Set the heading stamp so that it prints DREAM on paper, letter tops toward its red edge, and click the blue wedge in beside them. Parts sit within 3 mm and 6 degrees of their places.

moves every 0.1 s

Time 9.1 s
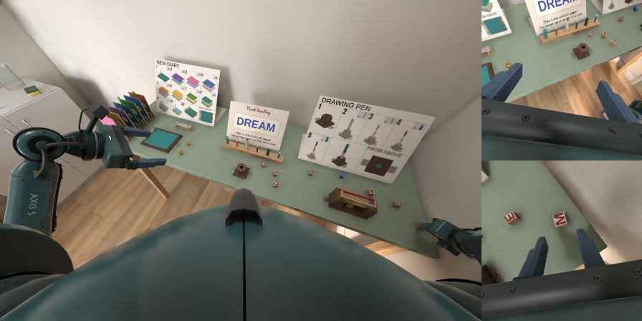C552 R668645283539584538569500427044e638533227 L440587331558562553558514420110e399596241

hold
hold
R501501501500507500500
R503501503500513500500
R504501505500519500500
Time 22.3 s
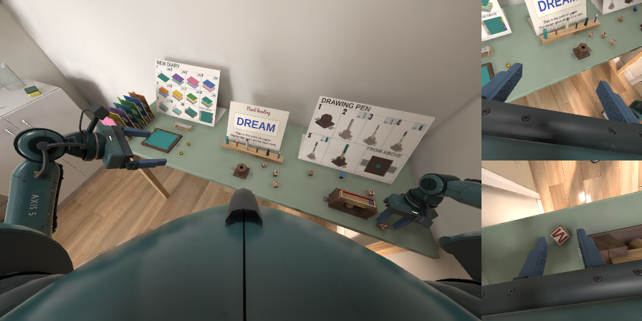C552 R637649290493598480405500531044e636545245 L440587331558562553558514420110e400596240

R500499500508469498500
R500499500507468500500
R500499500506468500500
R500499501505469501500
R500499500505469501500
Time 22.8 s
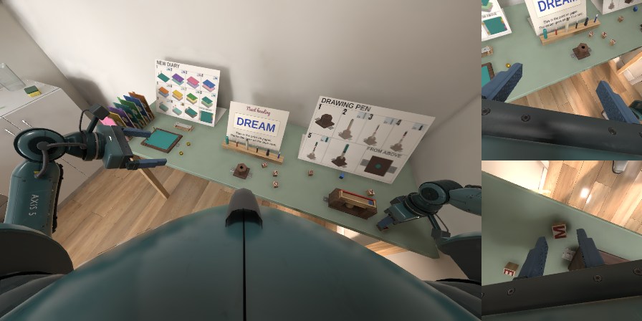C552 R637649290502600492403500474044e637542241 L440587331558562553558514420110e400596240

R500500500504468502500
R501500500503468502500
R500499501502468501500
R500499500501468500500
R500499500500467500500
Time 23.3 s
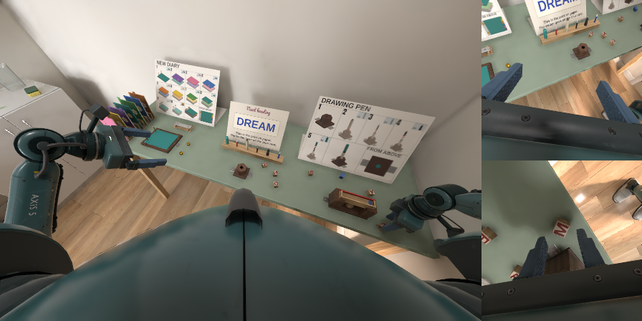C552 R637649290502600498434500425044e638540239 L440587331558562553558514420110e400596240

R501499500499467500500
R500499500499468499500
R500499500499468497500
R500499500500468496500
R500499500500468496500
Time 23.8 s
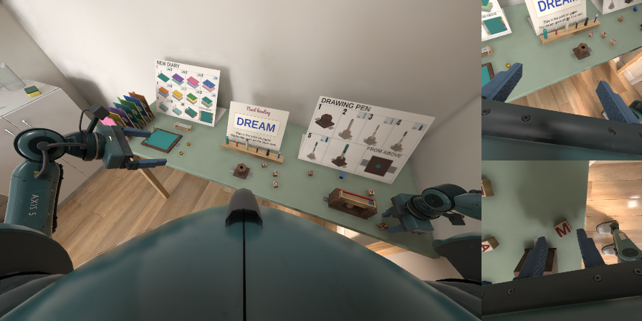C552 R637648290506600499488500401044e638540238 L440587331558562553558514420110e400596240

R501499501500468495500
R500500501501468494500
R500500500502469494500
R500499500502469494500
R500499501504469493500
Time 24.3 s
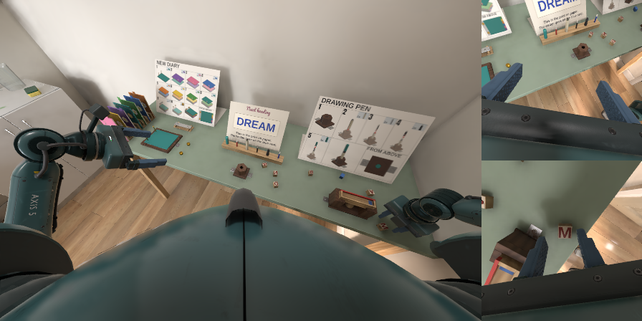C552 R637648291515599507545500411044e638538236 L440587331558562553558514420110e400596240

R500499500505469493500
R500499499506469493500
R500499500507469494500
R500500500508469495500
R500500501509470495500
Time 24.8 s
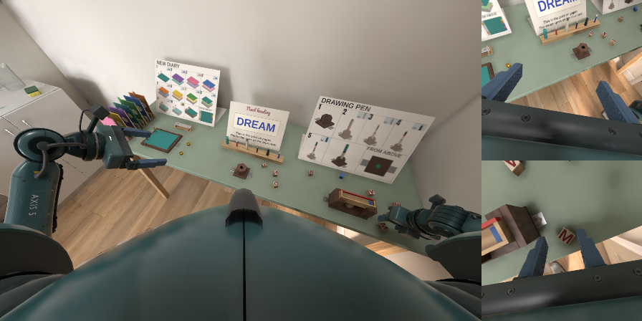C552 R637647291516595528586500449044e638534233 L440587331558562553558514420110e400596240

R501499500510470496500e500495490 Le500500500
R500498501511470497500
R500498501509475498500
R500500498506482499500
R501500500505486500500
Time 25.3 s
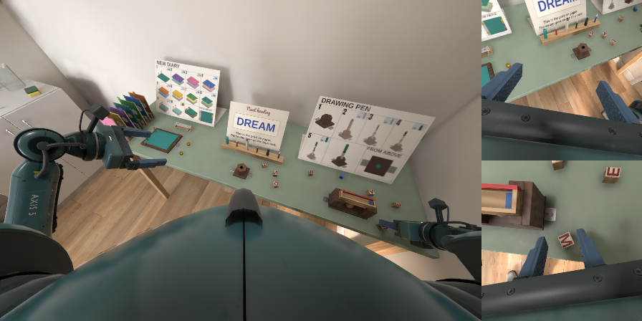C552 R637647291503588548600500494044e638533228 L440587331558562553558514420110e400596240

R501499500504488500500
R501499500504488500500
R500500500504488500500
R500500500503492500500
R499500500
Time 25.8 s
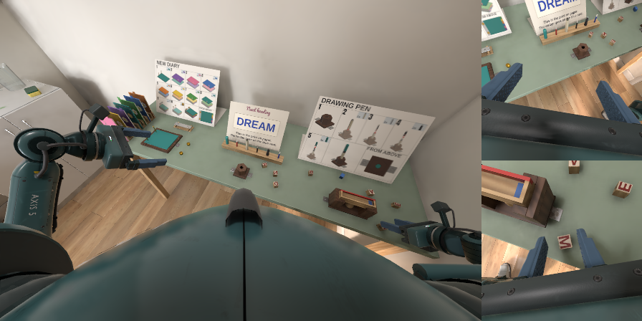C552 R637647291492584554599500514044e637537221 L440587331558562553558514420110e399596241

R500500500500499500500
hold
hold
hold
Re501498503
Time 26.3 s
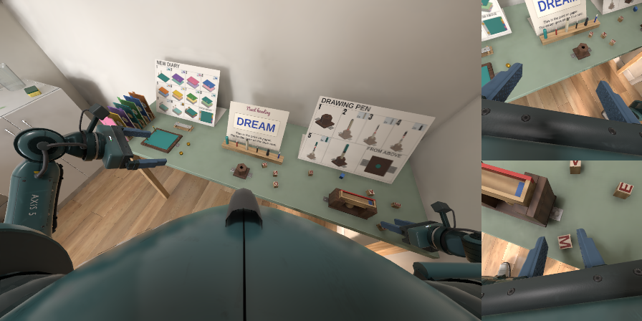C552 R638647291492584554599500515044e637538221 L440587331558562553558514420110e400596240

hold
Re501498504
R500500501501500500500
Re502498504
hold
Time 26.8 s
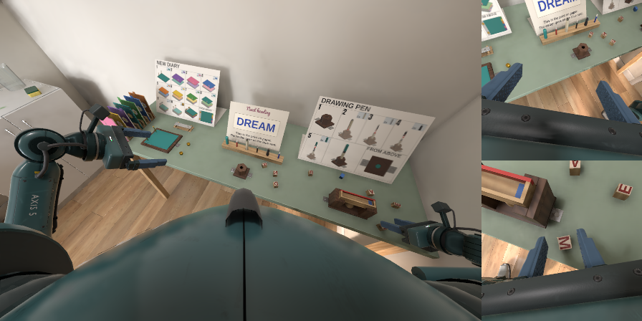C552 R638647291492584554599500515044e637537223 L440587331558562553558514420110e400596240

hold
hold
Re502497504
hold
Re502496505
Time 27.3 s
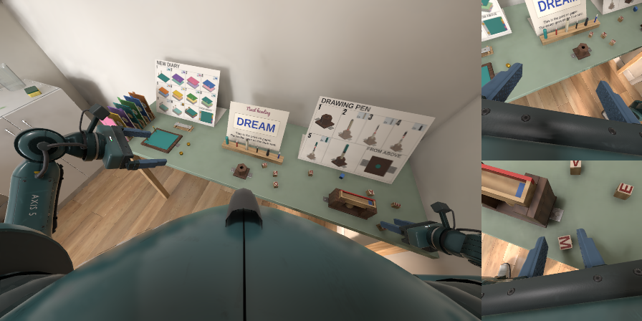C552 R638647291492584554599500515044e637536224 L440587331558562553558514420110e400596240

hold
Re502497504
hold
Re502497505
hold
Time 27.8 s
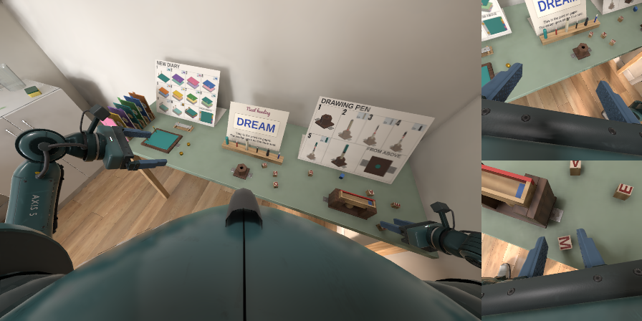C552 R638648291492584554599500515044e638535227 L440588331558562553558514420110e400596240

Re501497506
hold
Re500497506
hold
R500504499500500500490
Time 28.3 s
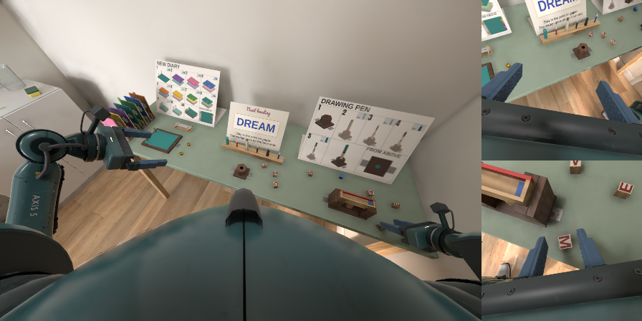C552 R638648291492584554599500515044e638534229 L440588331558562553558514420110e400596240

R501512501
R501519500500501500500
R500519500
R500513500
R500507499
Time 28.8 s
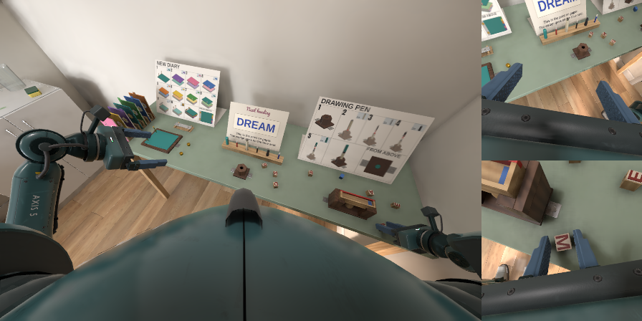C552 R638656291492584554599500514034e638539235 L440588331558562553558514420110e400596240

hold
hold
R501500500500500500466
hold
R500500500
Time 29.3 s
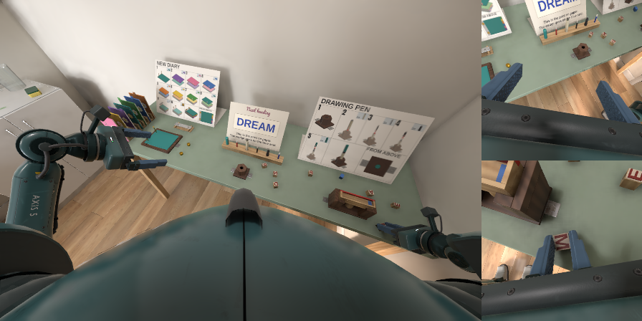C552 R638656291492584554599500514021e638539235 L440588331558562553558514420110e400596240

hold
hold
hold
R500497500
R500491500
R500483500
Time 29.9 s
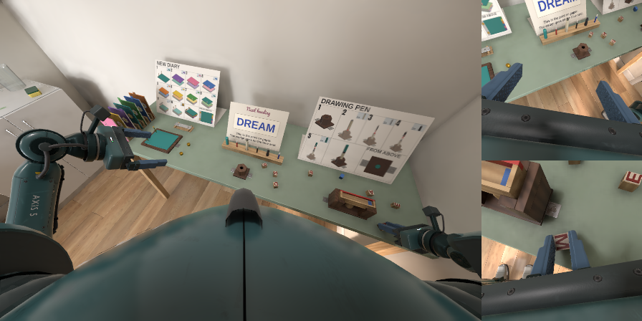C552 R638653291492584554599500514021e638538234 L440588331558562553558514420110e400596240

R500476501
R500476500e500482487
R500486500
hold
hold
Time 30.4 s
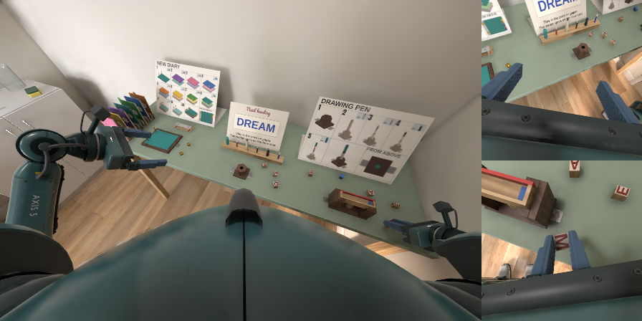C552 R638646291492584554599500514021e638532229 L440588331558562553558514420110e400596240

R500500500
R500496500500498500500
R500488500500494500500
R499481500500489500500
R494472503500483501500
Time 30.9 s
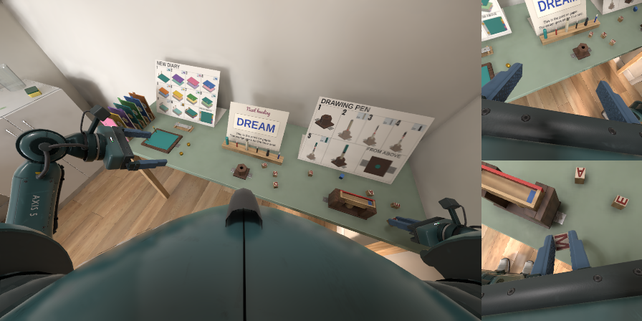C552 R638640291486584553597500525021e638528229 L440588331558562553558514420110e400596240

R489466507500478501500
R482468513499476500500e496475514
R476475518499476500500e496481518
R471483523500475500500
R469489526501475500500
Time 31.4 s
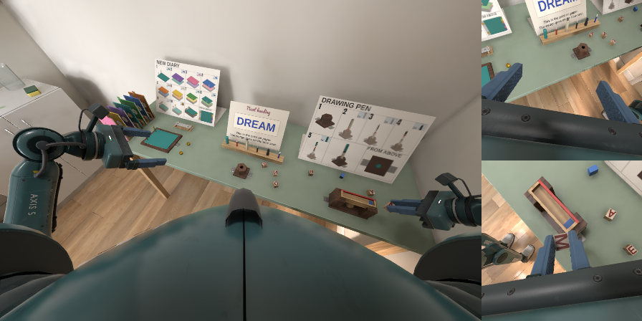C552 R626625300465584542577500564021e636517236 L440587331558562553558514420110e399596241

R468495526500476501500
R468497525500477501500
R474499521500481500500
R480501517501485500500e504534495
R485501513501488500500e503552481
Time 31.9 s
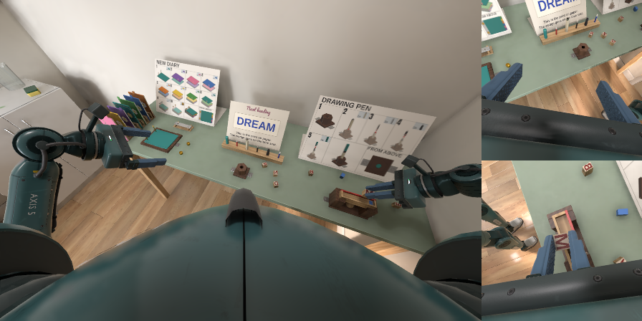C552 R612625311452584526550501587021e638527240 L440587331558562553558514420110e399595241

R489503511501489500500e498571473
R493511510501490499500e492568484
R496520505500492498500e490551497
R496517504500494499500
R498513501
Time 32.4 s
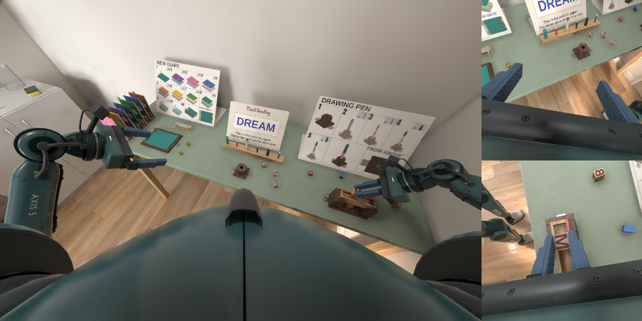C552 R609632314449584520536500593021e635557234 L440587331558562553558514420110e400596240

R500508499
hold
hold
hold
hold
R498500501
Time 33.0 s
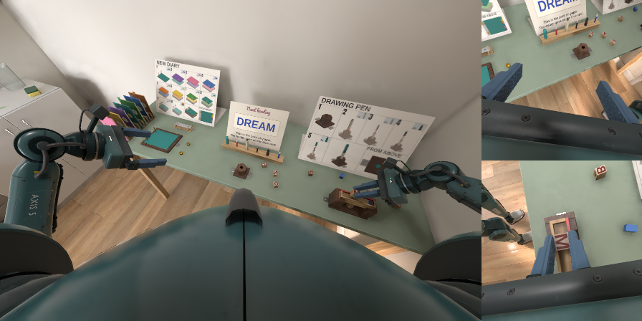C552 R609633314449584520536500593021e634558234 L440587331558562553558514420110e400596241

R496500501500501500500
R495501501
R495501501
R495501502
R495501502
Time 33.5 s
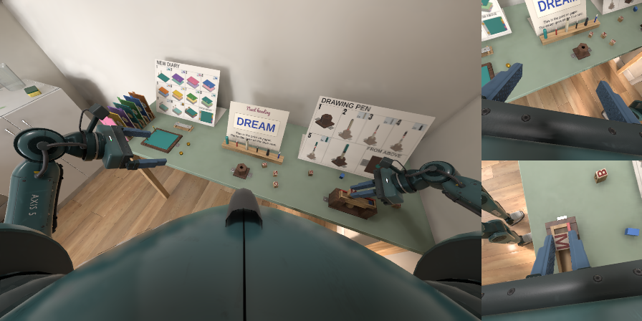C552 R606633315449584520537500593021e634559234 L440587331558562553558514420110e400596240

R495501501
R496501501
R496502502
R496503502
R497504501
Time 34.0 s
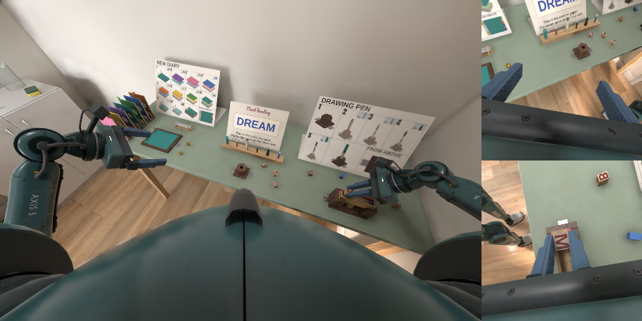C552 R604634316449584520537500593021e633561235 L440587331558562553558514420110e400596240

R499504500
R500504500
R500504500
R499504500
R499503501
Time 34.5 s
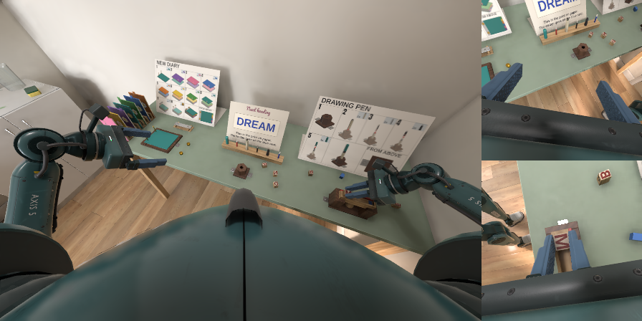C552 R603636316449584520537500593021e632562235 L440587331558562553558514420110e400596240

R499502501
R500502500
R500503500
R500503500
R500500500
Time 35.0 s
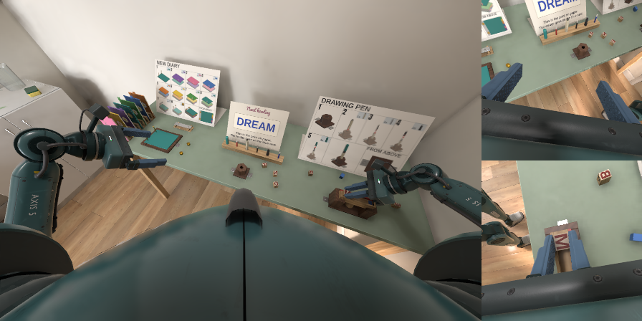C552 R603637316449584520537500593021e632563236 L440587331558562553558514420110e400596241

hold
hold
hold
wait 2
R500500500500500500514
R500500500500500500513
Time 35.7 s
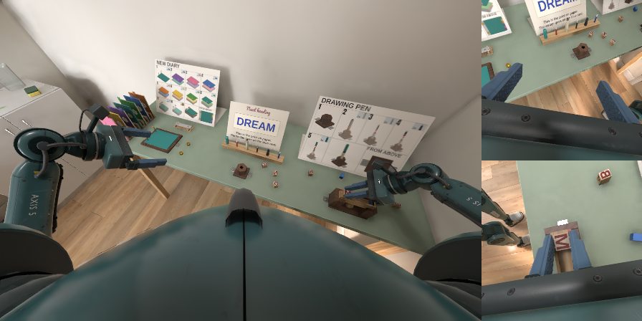C552 R603637316449584520537500593028e632563235 L440587331558562553558514420110e400596241

hold
hold
R500498500
R500488500
R502476500500499499503
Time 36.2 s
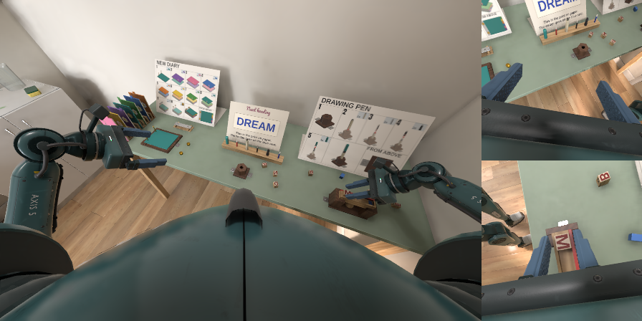C552 R603634316449584520537500593034e633561235 L440587331558562553558514420110e399596240

R514472504498496494500
R529476508496494489505
R542488512495493486500
R548500512495492485503
R550508513495491485500
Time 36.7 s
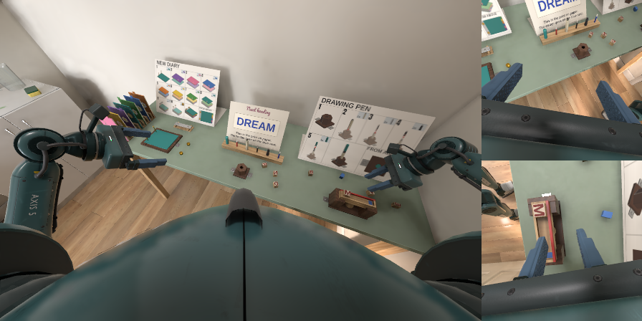C552 R622626321467594509526500597043e634558242 L440587331558562553558514420110e400596240

R550512513496491484500
R546521512497492483500
R540530510498492483500
R527537507498492485500
R515539504498493487500
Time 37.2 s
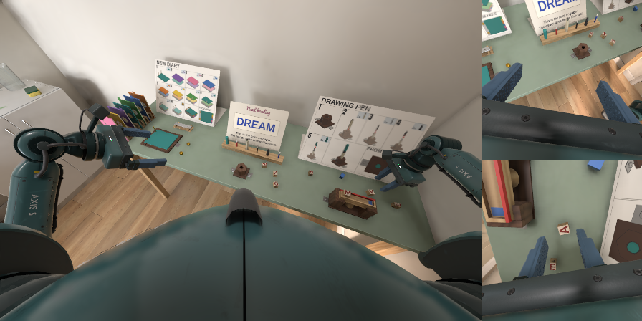C552 R642640326493600500512501599043e628566254 L440587331558562553558514420110e399596240

R505533502499495490500
R501523501500497494500
R500513500
hold
hold
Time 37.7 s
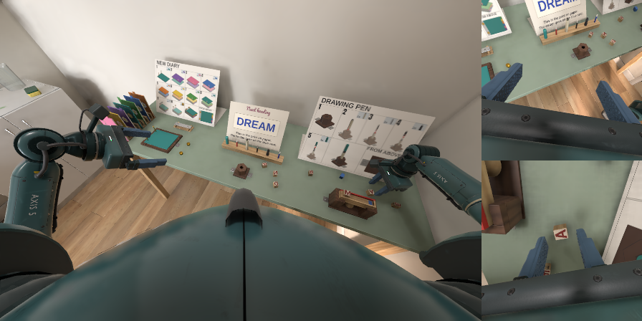C552 R643648326500600500508500600043e625570257 L440587331558562553558514420110e400596240

hold
R501509499500501500491
R501518498501502500500
R500520498
R501515498
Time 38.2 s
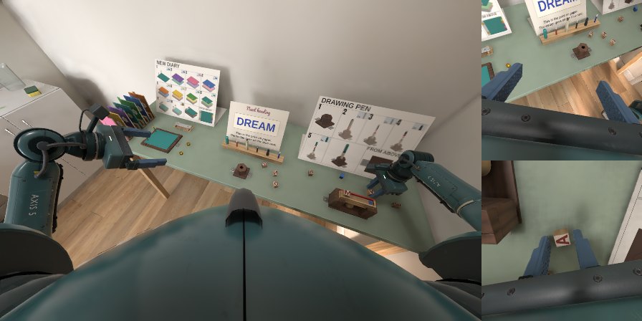C552 R643655325500600500510500600034e623573258 L440587331558562553558514420110e399596240

R500508500
hold
hold
R500500500500500500466
hold
hold
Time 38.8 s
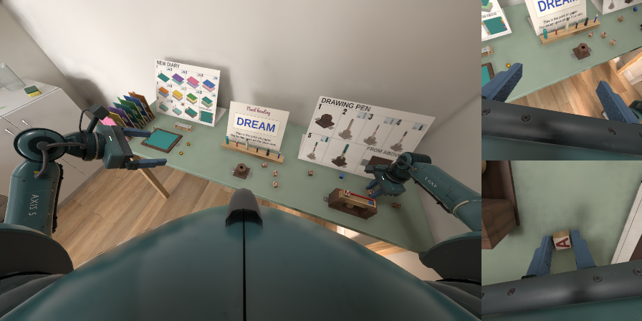C552 R643656325500600500510500600025e622574258 L440587331558562553558514420110e400596240

hold
hold
hold
R500499500
R500493500
R500486500
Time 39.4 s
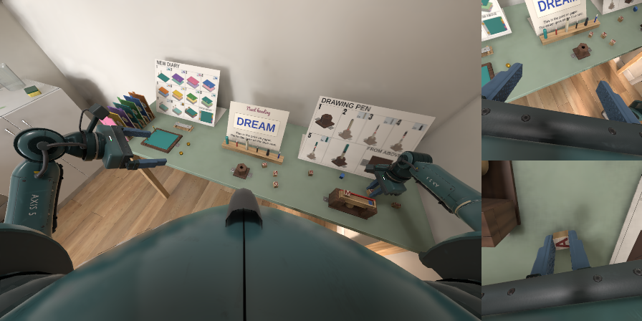C552 R643654326500600500510499600021e623573258 L440587331558562553558514420110e400596240

R501478500
R500474500
R500482500
R500494500
R500500500
hold
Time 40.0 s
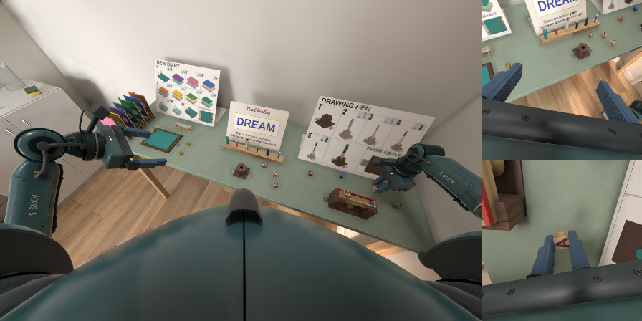C552 R643646325500600500510500600021e626569256 L440587331558562553558514420110e400596240

R500499500500502500500
R500496500500509500500
R500491500500517500500
R500487500500524500500e502499497
R500485500500530500500
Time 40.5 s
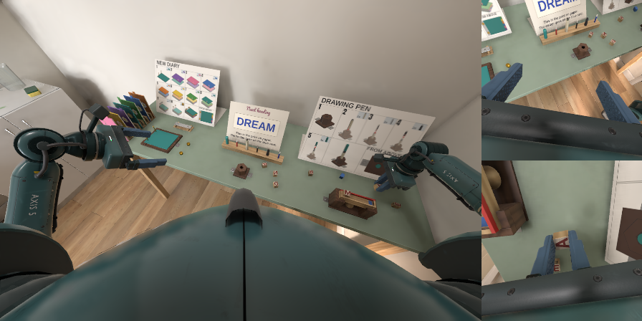C552 R643643326500600500531500595021e627568255 L440587331558562553558514420110e400596240

R499484499499532500500
R498483499499533500500
R496483499500533500500
R495485498500533500500
R494485497500533500500
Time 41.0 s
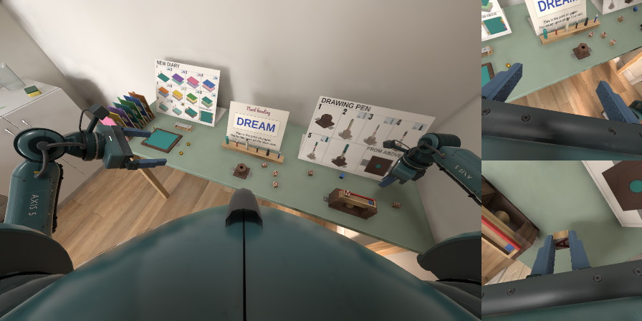C552 R642634325500600500579500561021e629566252 L440587331558562553558514420110e400596241

R491486496500533500500
R490487496500533499500
R489490495500533500500e502500493
R487491495500533500500
R486493494500534500500
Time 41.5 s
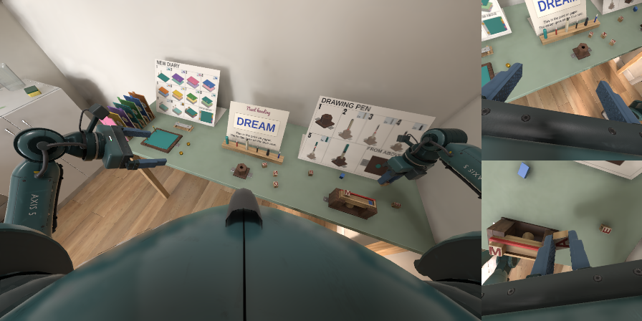C552 R636628323500600500600500505021e630564248 L440587331558562553558514420110e400596241

R486494494500534500500
R486496494500533500500
R485497494500533500500
R485498493500533500500
R484499493500533500500
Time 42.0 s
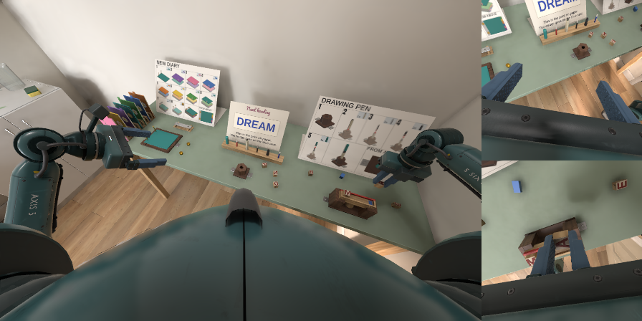C552 R628626319500600500585500447021e631563244 L440587331558562553558514420110e399596241

R484499494500533500500
R485500494500533500500e497508495
R485500494500534501500
R484501493500534501500
R484501493499533500500
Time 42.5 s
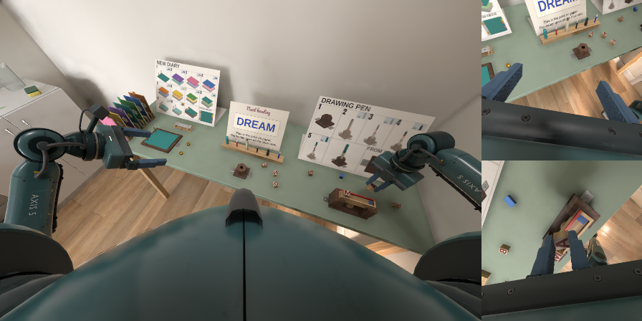C552 R620626316500600500539500408021e630567241 L440587331558562553558514420110e400596241

R485502493499533500500
R485503494500533500500
R487506494500533500500
R488509495500531500500
R493511497500526500500
